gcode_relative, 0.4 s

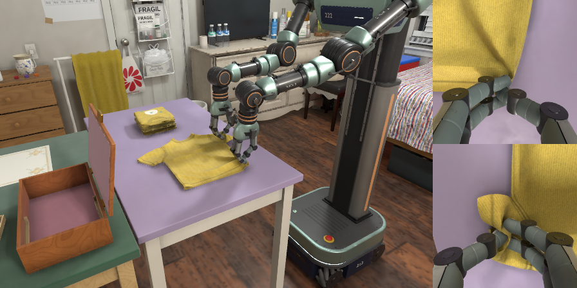R 569 -141 27, 0 6 -100, 100 -1 0, 0, tips 0 -5 141, 12 7 145, -12 7 145. L 612 77 38, -1 -12 -99, -100 0 1, 0, tips 0 -2 141, 12 -1 144, -12 -2 144. Base. Camera 1117 827 563, -42 -78 -46, -87 49 -3

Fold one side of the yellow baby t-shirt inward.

T1 G91 G1 X9.5 Y0.2 Z21.0 A2.2 B0.8 C0.0 S0.0
T2 G91 G1 X0.7 Y0.3 Z2.6 A-2.3 B0.2 C0.0 S0.0
